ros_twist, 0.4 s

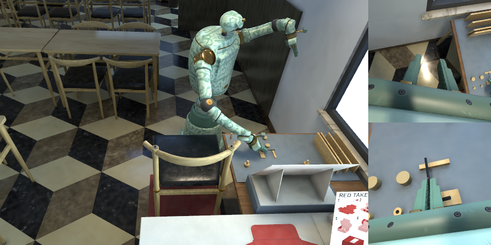R 633 -300 787, 62 49 -61, 63 -77 2, 4. L 518 246 1225, 49 13 -86, 27 -96 1, 32. Base. Camera 849 -1583 1976, -43 63 -65, 81 59 5

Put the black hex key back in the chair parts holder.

right_twist: {linear: {x: 0.000, y: 0.002, z: -0.013}, angular: {x: 0.00, y: 0.00, z: 0.00}}
right_gripper: {position: 0.000}
left_twist: {linear: {x: 0.000, y: 0.000, z: 0.000}, angular: {x: 0.00, y: 0.00, z: 0.00}}
left_gripper: {position: 0.032}
cmd_vel: {linear: {x: 0.000, y: 0.000}, angular: {z: 0.000}}
